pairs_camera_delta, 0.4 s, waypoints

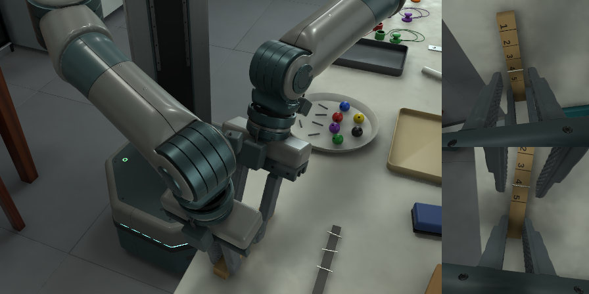R 7 174 710, 13 61 78, 84 35 -42, 21. L 39 127 736, -17 90 40, 84 35 -42, 39. Camera 619, -1 -76 -65

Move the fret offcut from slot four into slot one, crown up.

R: position x=+0 y=+0 z=+0 rotation rx=+0.1 ry=+0.0 rz=+0.0 grip=-9 | L: position x=+0 y=+13 z=+11 rotation rx=-0.4 ry=+0.0 rz=+0.0
